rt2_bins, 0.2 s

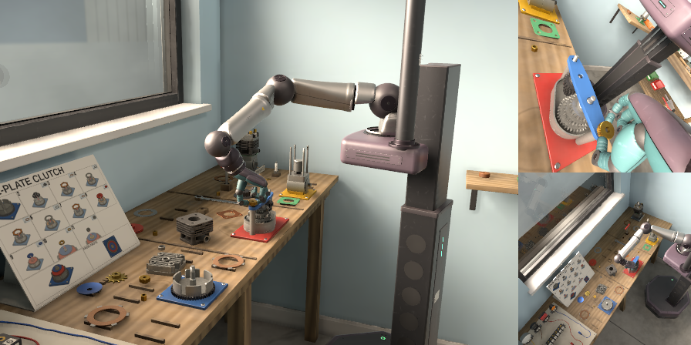R 322 380 101, 0 0 -100, -57 -82 0, 12, tips 18 29 106, 17 66 107, 6 45 62, -10 42 56, -22 42 51. Base. Camera -560 1616 618, 55 -79 -26, -82 -57 1

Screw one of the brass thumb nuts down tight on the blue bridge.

0 129 129 128 130 128 39 255 128 128 128 128 128 128 128 128 128 128 128 128 128 128 128 128 128 128
